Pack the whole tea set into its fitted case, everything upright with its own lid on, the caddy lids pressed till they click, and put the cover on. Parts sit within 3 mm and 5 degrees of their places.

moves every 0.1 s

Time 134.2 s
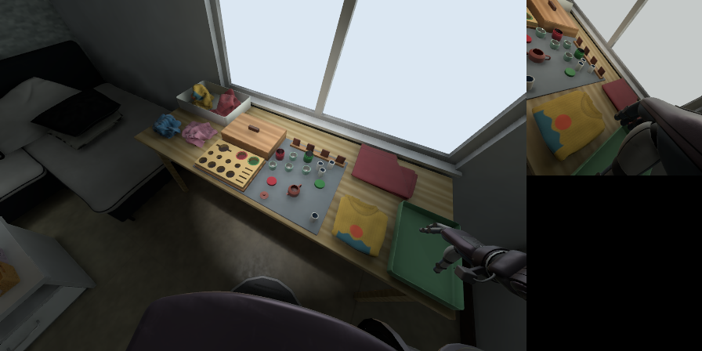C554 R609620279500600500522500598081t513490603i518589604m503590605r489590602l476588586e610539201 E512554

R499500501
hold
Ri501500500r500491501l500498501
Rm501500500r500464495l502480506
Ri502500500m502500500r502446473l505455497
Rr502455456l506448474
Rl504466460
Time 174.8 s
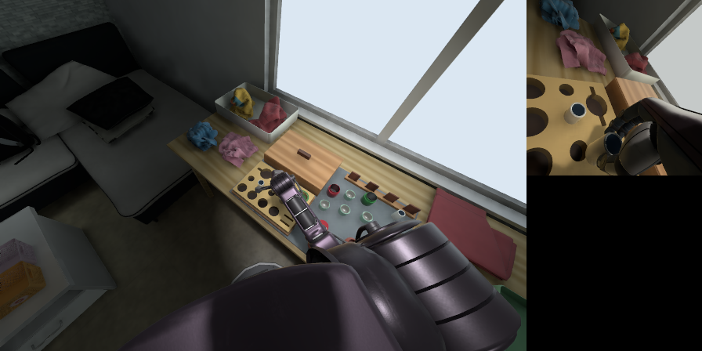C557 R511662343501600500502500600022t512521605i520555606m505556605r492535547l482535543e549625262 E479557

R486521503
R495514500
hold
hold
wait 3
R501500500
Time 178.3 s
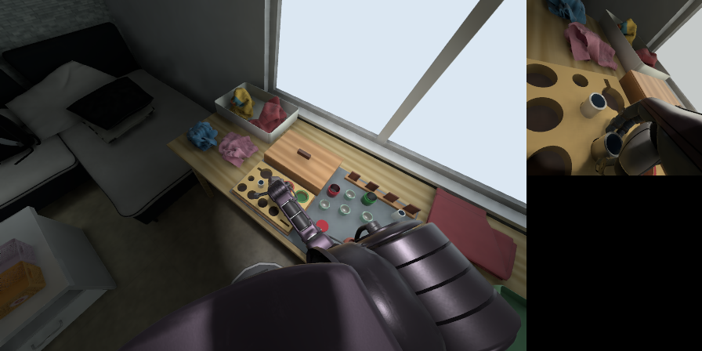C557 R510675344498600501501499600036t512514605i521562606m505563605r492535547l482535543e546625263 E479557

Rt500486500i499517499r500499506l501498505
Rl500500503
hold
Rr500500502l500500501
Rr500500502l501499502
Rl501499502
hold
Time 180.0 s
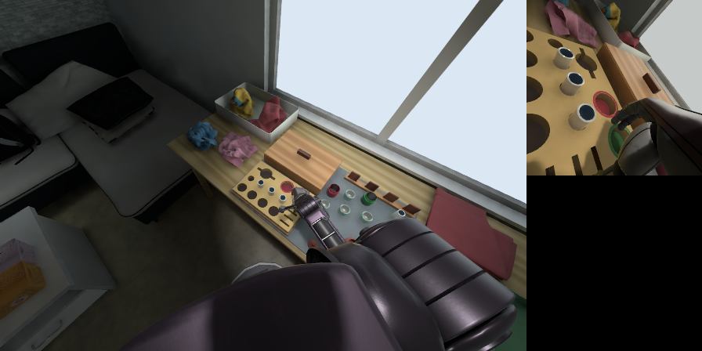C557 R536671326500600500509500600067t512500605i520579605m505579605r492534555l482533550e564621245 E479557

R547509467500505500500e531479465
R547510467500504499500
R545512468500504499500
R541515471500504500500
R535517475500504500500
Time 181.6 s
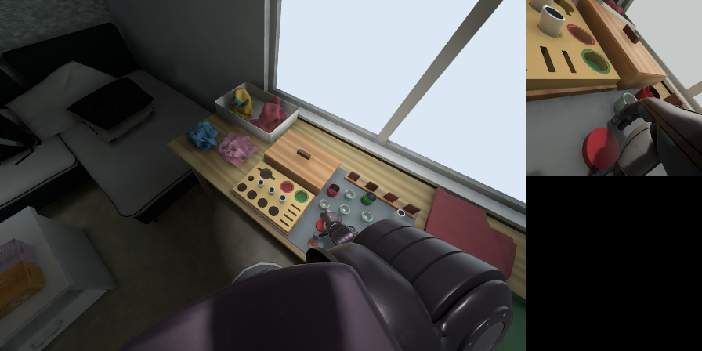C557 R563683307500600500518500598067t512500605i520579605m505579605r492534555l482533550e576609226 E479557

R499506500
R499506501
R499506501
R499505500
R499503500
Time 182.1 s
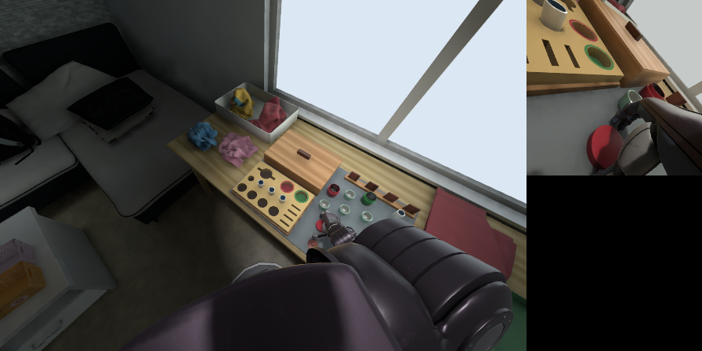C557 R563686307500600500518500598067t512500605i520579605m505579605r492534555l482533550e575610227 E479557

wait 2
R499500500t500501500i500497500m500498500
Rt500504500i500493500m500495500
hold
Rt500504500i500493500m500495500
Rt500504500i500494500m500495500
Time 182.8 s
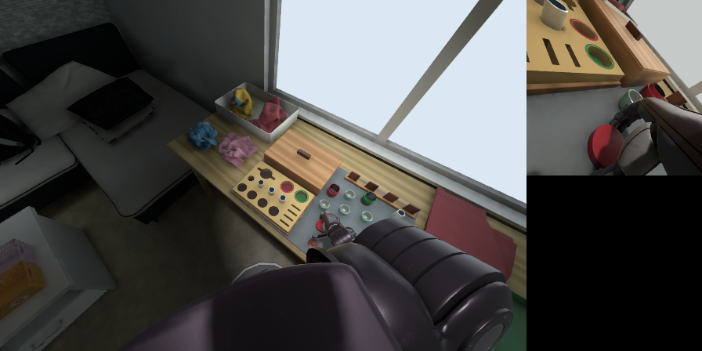C557 R563686307500600500518500598056t512504605i520571605m505573605r492534555l482533550e575611227 E479557

Rt500504500i500494500m500495500
Rt500504500i500495500m500495500
Rt500504500i500495500m501495500
Rt500499500i500500501m501495500
Ri500501500m500495500
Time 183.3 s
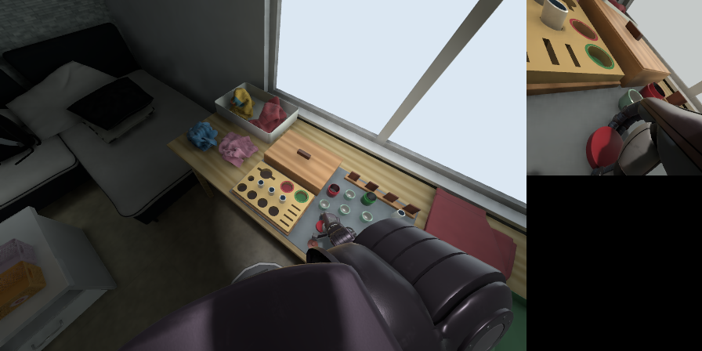C557 R563686307500600500518500598049t512505605i520567605m506567605r492534555l482533550e575611227 E479557

Rt501504500i500498500m500499500
Rt501514499i500494499m500497499r500500499l500500499
Rt501521498i499491499m500495498r500500497l500500498
R499496500500500499500t501520498i499491499m500492498
R499491500502500499500t501520498i499489499m500490498l501500498
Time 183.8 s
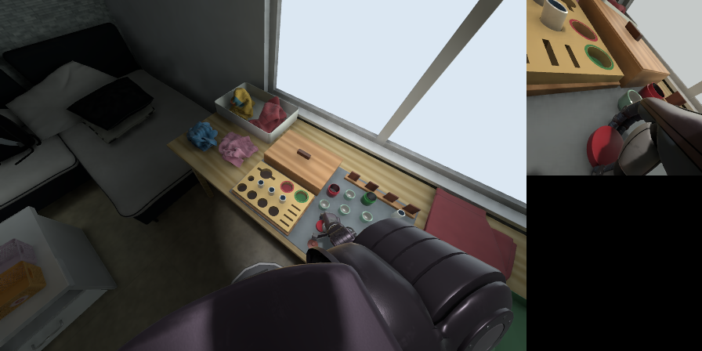C557 R563686307501600500518500598046t513508604i520566605m505567605r492534553l482533548e575610227 E479557

R502482505504501499500r500500498l501500498
R505474514506502499500r500500498
R511472525506503499500r500500498l500500498
R515475536505505498500
R518479544505506498500m499491498r500500498l500500498
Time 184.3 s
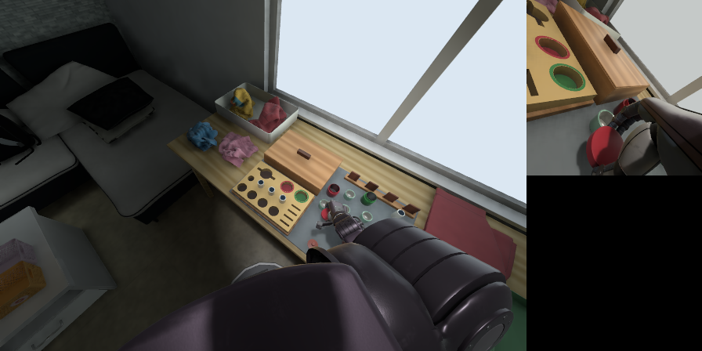C557 R568674318503600509523491597045t513508605i520566606m506566605r492533550l482533545e577610229 E479557

R519484547505506498500e507506533
R520486547506506499500e506506535
R519487546506506499500r499501499l500501499e503506535
R517489542506506498500
R514494535505505498500
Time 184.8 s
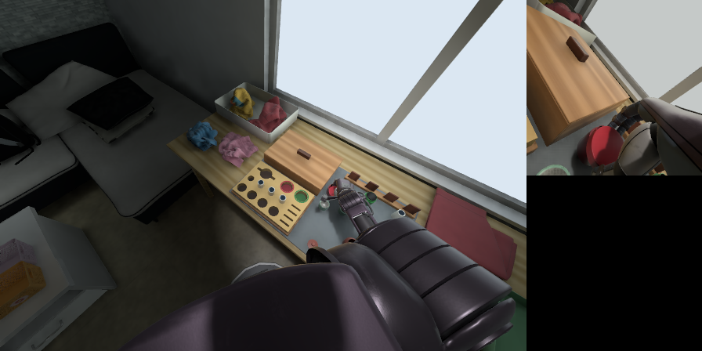C557 R578668340506598518532481593045t513508605i520566606m505566605r491534548l482534544e579613244 E479557

R510501524504503498500
R505507513502502499500r500501499l500501499
R501508505
hold
hold
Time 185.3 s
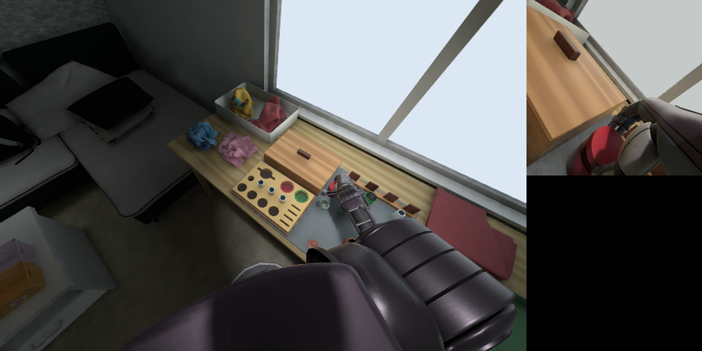C557 R581670345508598520534478591045t513508605i520566606m505566605r492535547l482535543e576615250 E479557

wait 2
R501501500502500500500
R503503501504500500500
R503505501504500500500
R501505500
R499505500
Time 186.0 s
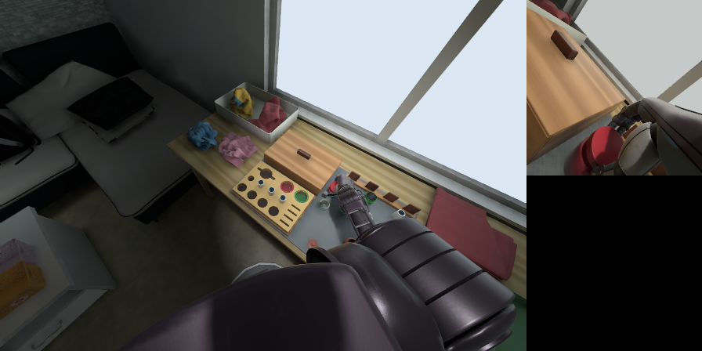C557 R582672346508597524534474590045t513508605i520566606m505566605r492535547l482535543e575616250 E479557

R499505500
R500505501
R500503503499500500500
R500501505497500501500
R501501505492500503500
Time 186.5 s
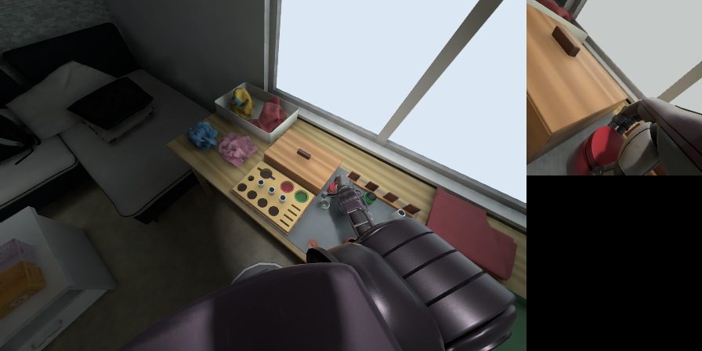C557 R582674347507597523534476591045t513508605i520566606m505566605r492535547l482535543e575616252 E479557

R501502503488500504500
R501503502487500504500
R500503501489500504500
R499503501492500503500
R499502500t500520497m501491498r500501499
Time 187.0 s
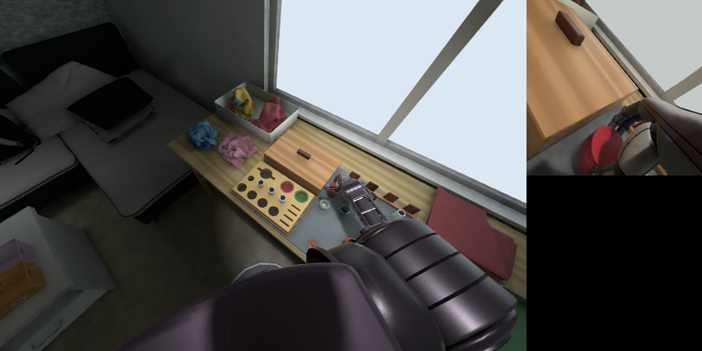C557 R583675347501600505535495593045t513508605i520566606m505566605r492535547l482535543e581611259 E479557

R499501500
hold
hold
hold
Rt502521497i498489498m499490498
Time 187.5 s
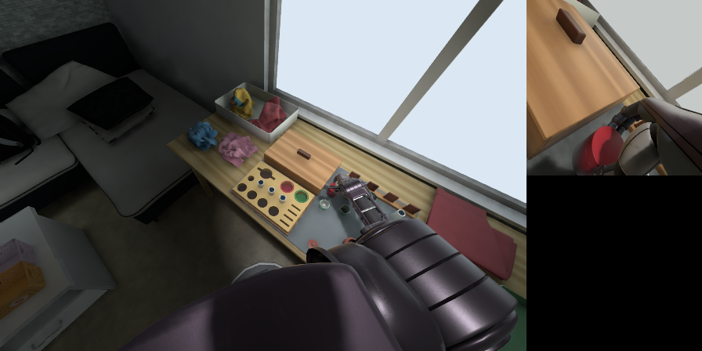C557 R583676347500600504535496593045t512508604i520566606m506566605r492536547l482535543e581611260 E479557

Rt503532493i498483496m499485496
Rt503534492i498482496m499484495
R499502500t503535491i498481496m499483495
R499504500
R499505500
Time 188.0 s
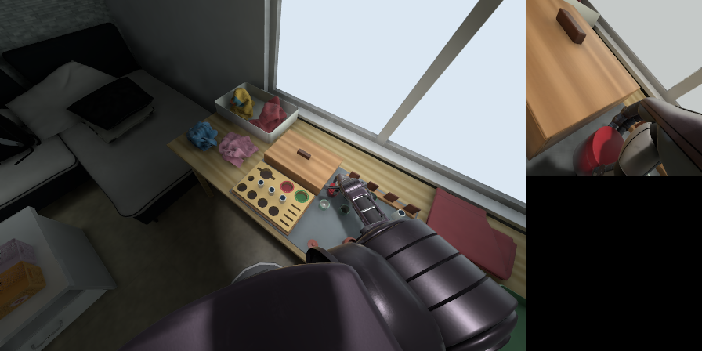C557 R583676348500600504535496593044t512509604i519565605m505566605r492536547l482535543e581611261 E479557

R499507499
R500509499
R500511499499500500500
R499511499
hold
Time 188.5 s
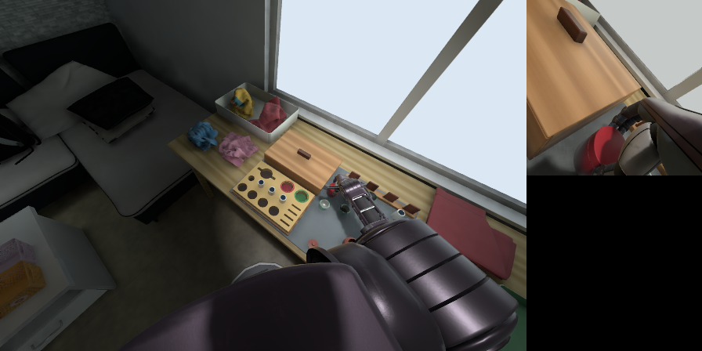C557 R583677348500600505535496594044t511508604i519565605m505565604r492536547l482535543e581612262 E479557

hold
hold
R500498500496500500500t503533492i499484496m500485496
R499486500494500501500t503530494i499486497m500486497
R497471501t503527495i499487497m500487497
R494457501499499500500t503526496i499488498m500488497e519484498
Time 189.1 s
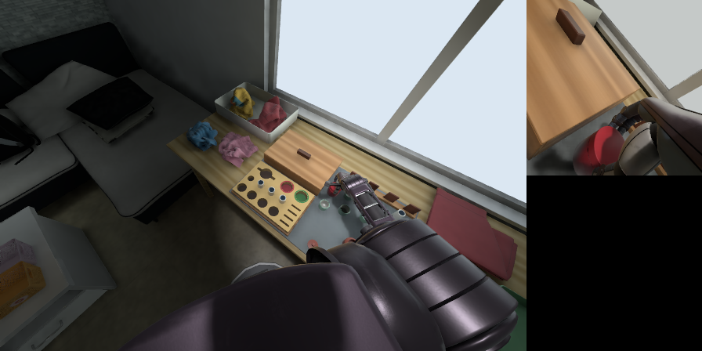C557 R582672347499600499535501594044t512508604i520565605m505565605r492536547l482535543e583609261 E479557

R489452499501498499500t502524496
R484453499503497499500t501523496i499489498m500489497
R473466500505495499500
R461481501505493498500
R448492502505491498500t501522497
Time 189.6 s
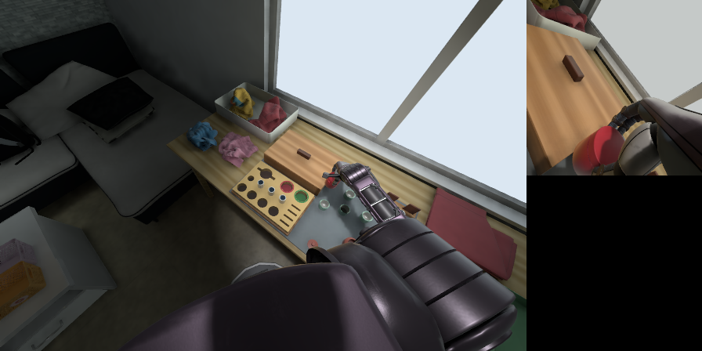C557 R572654348502600505529495596045t512508604i520565605m505566605r492536547l482535543e587606259 E479557

R442496502505490499500m500490497
R440499502505489500500t501521497
R441501502505489500500i499490499
R443505502505489499500m501490498e476515508
R446512502505489499500e475514506
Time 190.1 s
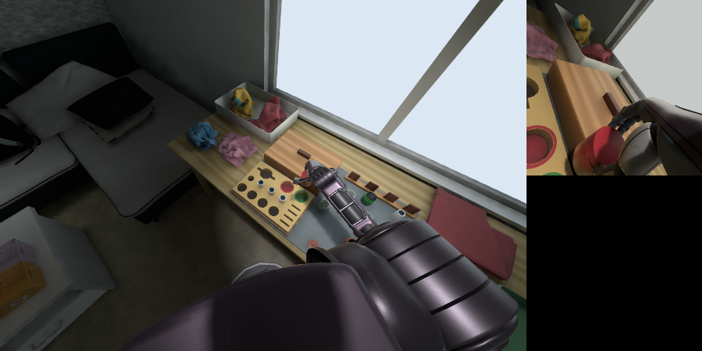C557 R544653350502599514511486598045t512508604i520565606m505565605r492536547l482535543e576615262 E479557

R453519501505491500500e475513502
R462522500505493500500
R477521499503496500500
R490517499
R498510500
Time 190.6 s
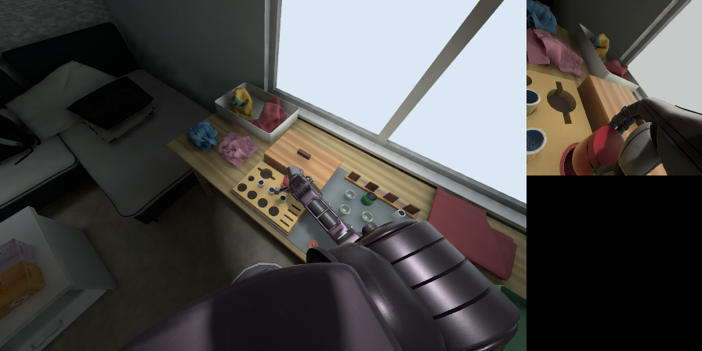C557 R528663350501598520501480598045t512508604i520565606m506566605r492536547l482535543e566620262 E479557

R500504500
hold
hold
hold
R499500499502500500500
R499502498505500500500
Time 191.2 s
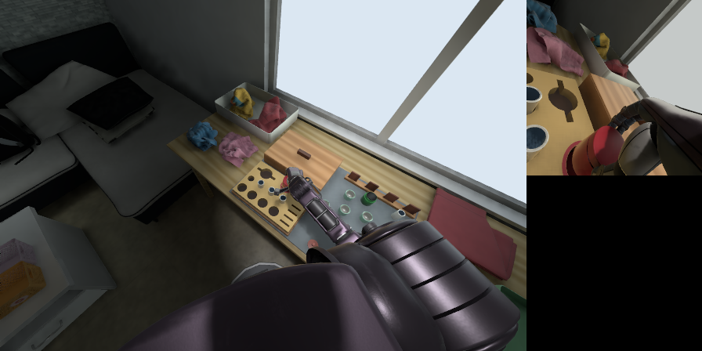C557 R528664350500598521501479598045t512508604i520565606m506566605r492536547l482535543e565620262 E479557

R499503497507500500500
R499503496506500500500
R499503497
R500504499
R500505500
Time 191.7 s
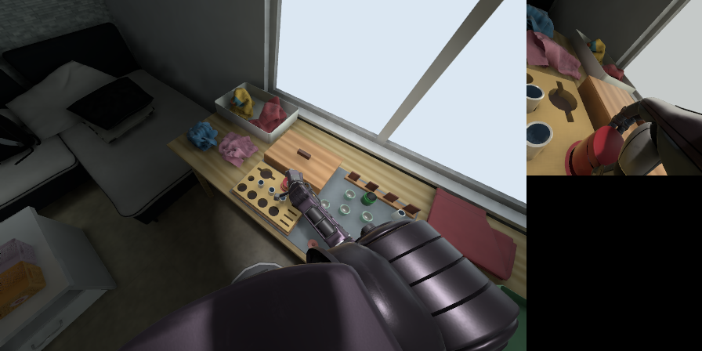C557 R528666349500596528501472596045t512508604i520565606m506566605r492536547l482535543e564621258 E479557

R499505500
R499504499499500499500
R499503499497500499500
R499502500494500500500
R499502503491500500500
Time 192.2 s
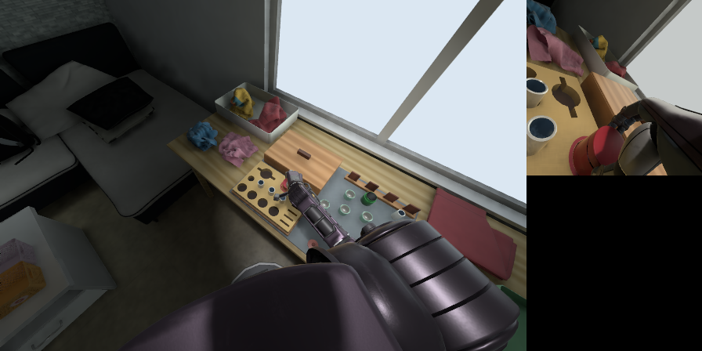C557 R528668349501597524501476597045t512508604i520565606m506566605r492536547l482535543e563621259 E479557

R499503505489500500500
R499504506490500500500
R499504505492500500500
R499504504494500500500
R499504502496500500500
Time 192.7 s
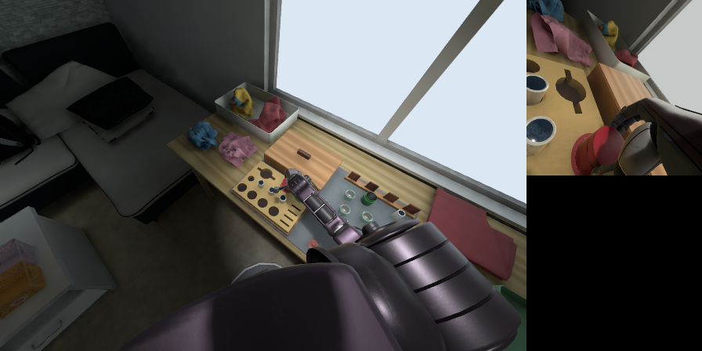C557 R528670351501600509501491600045t512508604i520565606m506566605r492536547l482535543e564620267 E479557

R500505501
R500505500
R499506500
R499505500
R499503500
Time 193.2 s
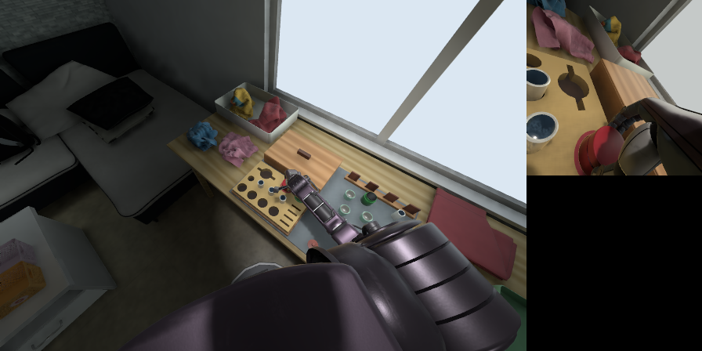C557 R528673352500600508501492600045t512508604i520565606m506566605r492536547l482535543e563620268 E479557

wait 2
Rt501514499i499493499m499493498
Rt500503500i500498500m500498500
Rt500498500i500502500m500502500
Rt500497500i500504500m501504500
Rt500494500i500509500m500507500r500500501l500500501
Rt500490500i499515499m500513500r500499503l500499503
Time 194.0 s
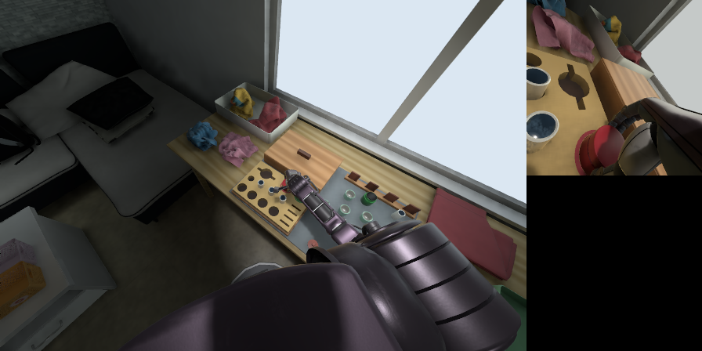C557 R528673352500600507501493600053t512504604i521570606m506570605r492536547l482535543e563620268 E479557

R499499500t500495500i499510499m500509500r500497504l501498503
Rm500505500r500499505l500499503
hold
Rt500501500i500499500r500500502l500500501
Rr500500502l500500501
Rl500500501
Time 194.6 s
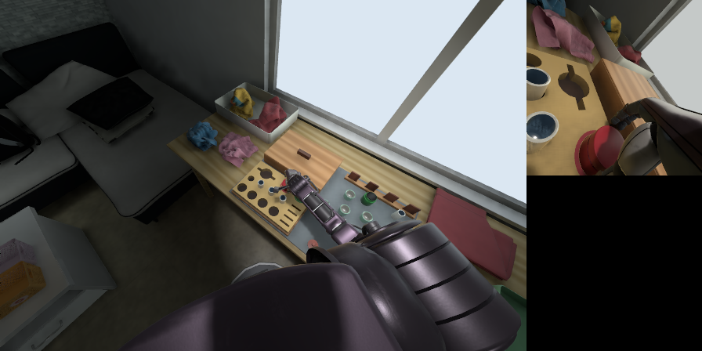C557 R528673352500600508501492600067t512499604i520579605m506579605r492534553l482533547e563620268 E479557

R499497500498500500500r500500502l500500501
R500492500495500500500r500500502l500500501
R503487499492500500500l500500501
R511485494l501499502
R521486486
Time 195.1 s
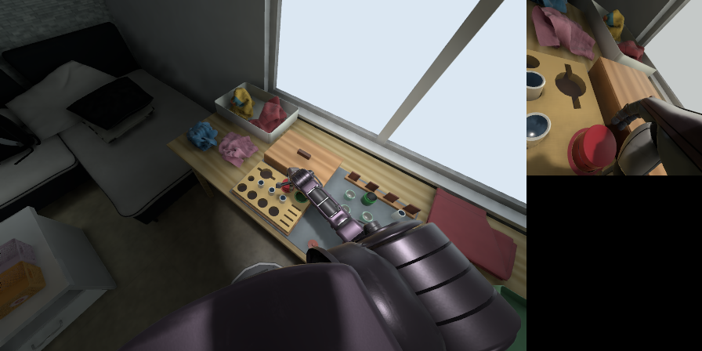C557 R531668350500600500501500600067t512499604i520579605m506579605r492534555l482533549e566618270 E479557

R535491477500502500500l500500501e535487479
R544495471500503500500l500500501
R550498469500503500500
R550498469500502500500
R551499468500502500500
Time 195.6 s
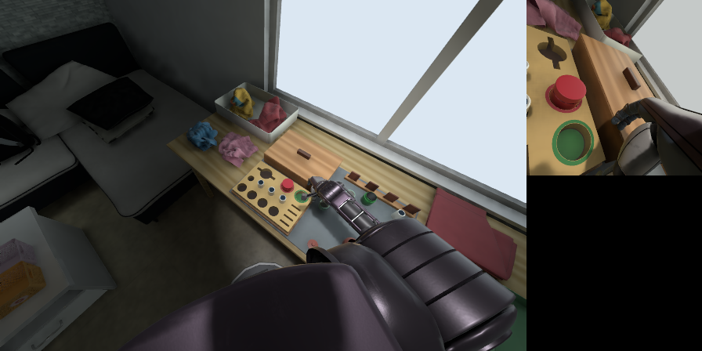C557 R554666336500600500505500600067t512499604i520579605m506579605r492534555l482533550e584609256 E479557

R550501468499503500500
R550505469499503500500
R551508469500503499500
R551509469500503499500
R551509468500503499500
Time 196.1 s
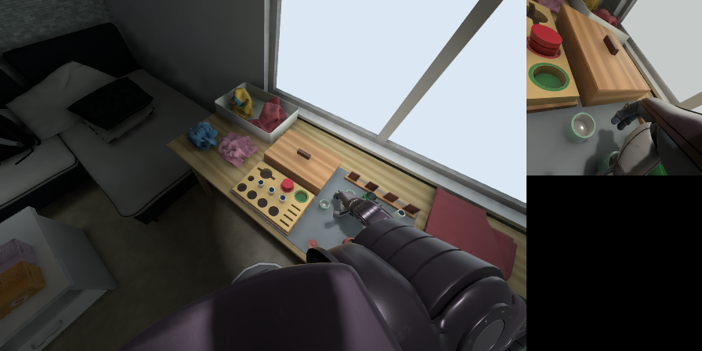C557 R579669320500600500510500600067t512499604i520579605m506579605r492534555l482533550e595596241 E479557

R550508469500503500500
R550509469500503500500
R550509469
R550509469500503499500
R550509470500503499500
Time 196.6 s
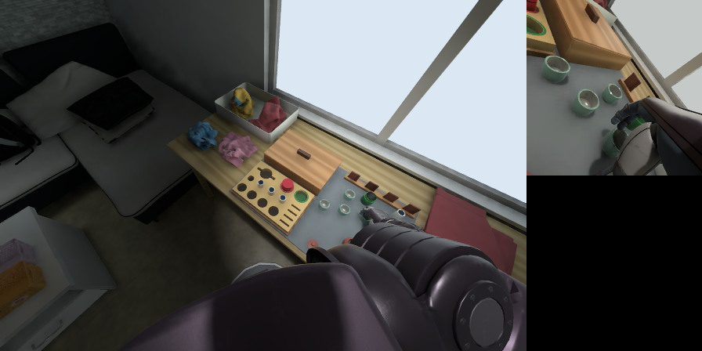C557 R605673304500600500514500599067t512499604i520579605m506579605r492534555l482533550e601584234 E479557

R548511471500503499500
R543514473500502500500
R536516478499502500500
R522515487
R509513495
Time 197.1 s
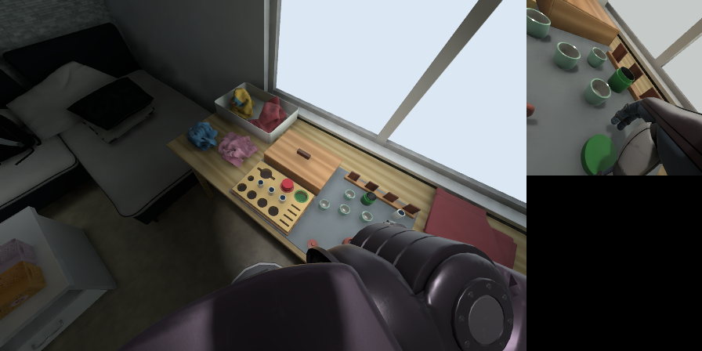C557 R622681293499600499517501598067t512499604i520579605m506579605r492534555l482533550e604580238 E479557

R501508498
hold
hold
hold
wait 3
R498499501
